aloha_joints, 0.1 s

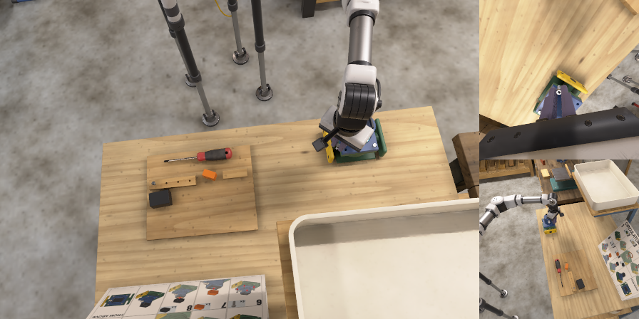R joints -44 90 87 79 91 92 29, 838 48 123, 0 0 -100, -90 -44 0, 10. Torso joints 671. Base. Camera 1072 -254 995, -34 6 -94, 43 90 -9
[-0.773, 1.565, 1.525, 1.386, 1.586, 1.612, 0.508, 0.09, 0.671, 0.000, 0.000, 0.000]

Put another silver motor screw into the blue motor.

[-0.792, 1.557, 1.539, 1.352, 1.599, 1.596, 0.580, 0.00, 0.671, 0.000, 0.000, 0.000]
